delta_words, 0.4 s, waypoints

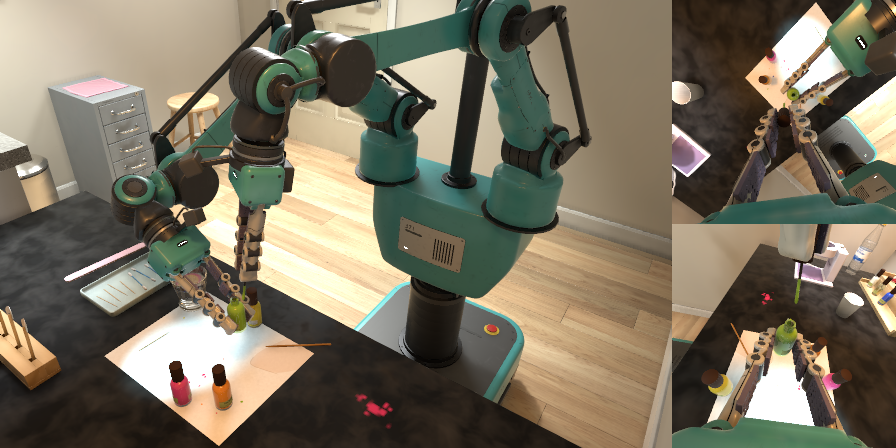R -152 537 581, 69 50 -52, -60 0 -80, 25. L -123 426 568, -16 98 -7, -39 0 92, 17. Camera 644, 0 54 84, 100 -1 0

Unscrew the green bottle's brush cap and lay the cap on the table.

R left 38 down 34 near 20 tipaway 0 close 24 L right 30 down 49 near 35 tipnear 9 tipleft 19 close 17
